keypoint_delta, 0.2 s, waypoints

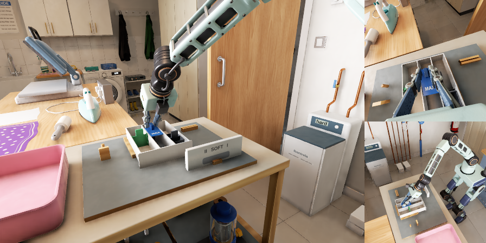R -121 257 696, -29 75 59, 90 1 43, 23. Base. Camera 348, -1 35 94, 100 4 0

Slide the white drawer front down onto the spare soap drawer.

R511472492498500496497500499
